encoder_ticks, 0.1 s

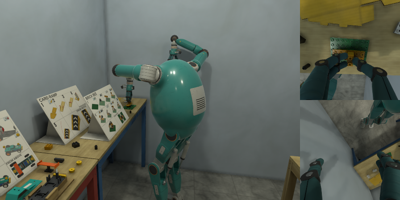R joints -53 108 98 107 -61 113 123, 294 -414 381, 0 1 -100, 0 100 1, 126, tips 0 -75 146, 12 74 147, -12 74 147. L joints 101 20 -88 68 -86 78 5, 503 -41 67, 0 4 -100, 46 -89 -3, 10, tips 0 14 145, 12 -13 146, -12 -13 146. Torso joints 467. Base. Camera -858 1268 568, 63 -74 -26, -76 -65 2
1448,3280,3163,3268,1352,3335,3450,126,0,-75,146,12,74,147,-12,74,147,3201,2280,1044,2821,1074,2935,2105,10,0,14,145,12,-13,146,-12,-13,146,467,0,0,2048

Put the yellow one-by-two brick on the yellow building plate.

1448,3280,3163,3268,1352,3335,3450,126,0,-75,146,12,74,147,-12,74,147,3201,2272,1043,2805,1077,2942,2097,0,0,-3,137,12,3,140,-12,2,140,467,0,0,2048
